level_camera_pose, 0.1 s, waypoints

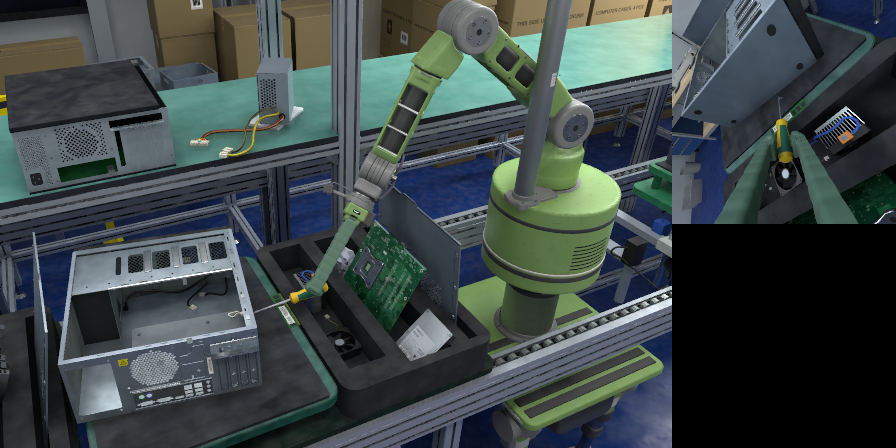R -49 926 1185, -48 73 -49, -6 53 85, 28. Camera 1846, 0 53 85, 100 0 0
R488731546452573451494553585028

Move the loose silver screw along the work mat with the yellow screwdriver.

R488731548451574454496551586000
